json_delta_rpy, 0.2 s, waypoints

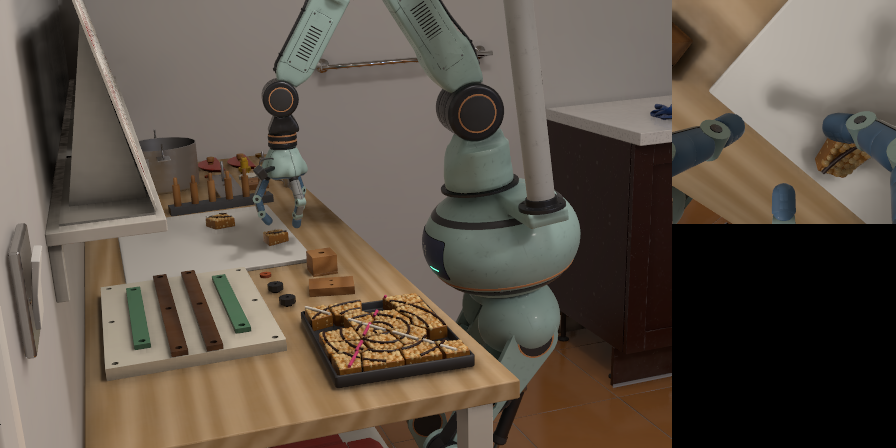R 373 -18 933, 1 0 -100, 36 -93 0, 61, tips 0 -39 147, 33 19 147, -33 19 147. Base. Camera 566 1704 1418, -16 -95 -28, -98 19 -6

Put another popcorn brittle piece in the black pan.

{"arm": {"position": {"x": 22.4, "y": -66.5, "z": -10.9}, "rotation": {"roll": -0.3, "pitch": 0.7, "yaw": -7.1}, "thumb": {"thumb_x": 0.0, "thumb_y": 0.4, "thumb_z": 0.0}, "index": {"index_x": 0.3, "index_y": 0.1, "index_z": 0.0}, "middle": {"middle_x": -0.2, "middle_y": 0.0, "middle_z": 0.0}}, "base": {"forward": -0.4, "left": -0.4, "turn_left": 0.0}}
